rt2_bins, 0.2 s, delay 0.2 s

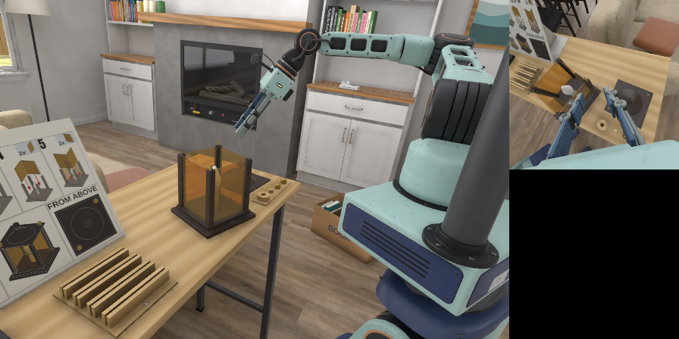R 530 124 1030, 24 50 -83, 90 -43 0, 45. Base. Camera -228 571 1277, 77 -51 -39, -52 -85 8

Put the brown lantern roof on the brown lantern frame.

0 152 108 112 127 128 99 172 128 128 128
